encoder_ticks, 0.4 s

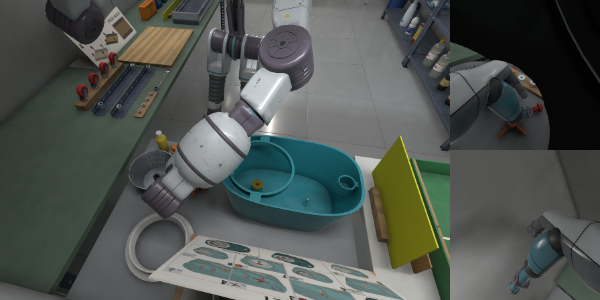R joints 75 14 -27 119 10 -102 99, 726 -32 780, 68 60 -43, 70 -71 11, 119, tips 21 -14 152, 30 130 154, 6 130 155. L joints 77 17 -103 48 126 -95 -82, 585 108 66, -54 31 -78, 51 86 -1, 11, tips 21 -36 153, 23 -80 155, 8 -54 93. Torso joints 552. Camera 973 385 749, -57 -26 -78, -38 92 -2
2896,2206,1742,3404,2165,885,3179,119,21,-14,152,30,130,154,6,130,155,2928,2243,873,2596,3477,967,1117,11,21,-36,153,23,-80,155,8,-54,93,552

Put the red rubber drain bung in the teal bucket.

2896,2205,1742,3404,2164,885,3179,119,21,-14,152,30,130,154,6,130,155,2918,2246,870,2605,3462,972,1108,11,21,-36,153,23,-80,155,8,-54,93,552
